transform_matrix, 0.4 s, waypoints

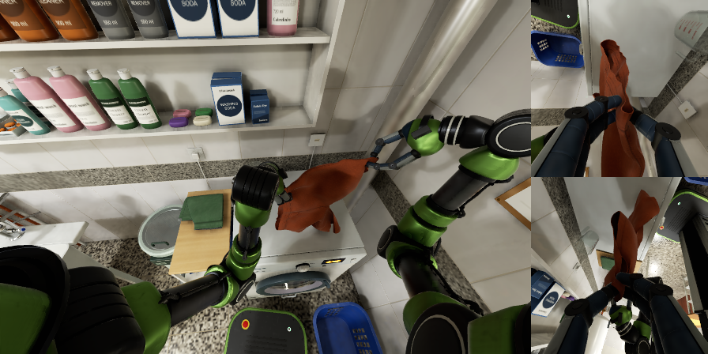R 492 -258 1341, 7 61 -79, -89 -32 -32, 0, tips 0 -4 146, 12 4 147, -12 7 148. L 449 -28 1223, 27 -39 -88, 95 27 17, 0, tips 0 10 146, 12 -5 147, -12 -5 148. Base. Head 5 48. Camera 113 5 1674, 66 6 -75, 9 -100 0
right matrix: 0.449 -0.891 0.068 0.492 -0.725 -0.318 0.611 -0.258 -0.523 -0.323 -0.788 1.341; gripper: 0.000; thumb: 0.000 -0.004 0.146; index: 0.012 0.004 0.147; middle: -0.012 0.007 0.148
left matrix: -0.168 0.948 0.269 0.449 0.881 0.267 -0.391 -0.028 -0.442 0.171 -0.880 1.223; gripper: 0.000; thumb: 0.000 0.010 0.146; index: 0.012 -0.005 0.147; middle: -0.012 -0.005 0.148
base: 0.000 0.000 0.000
head: 0.086 0.839

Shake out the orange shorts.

right matrix: 0.245 -0.950 0.194 0.507 -0.824 -0.099 0.558 -0.315 -0.511 -0.296 -0.807 1.332; thumb: 0.000 0.030 0.122; index: 0.012 -0.021 0.132; middle: -0.012 -0.022 0.131
left matrix: -0.165 0.921 0.352 0.457 0.924 0.270 -0.272 -0.051 -0.346 0.281 -0.895 1.258; thumb: 0.000 -0.026 0.123; index: 0.012 0.020 0.131; middle: -0.012 0.024 0.131
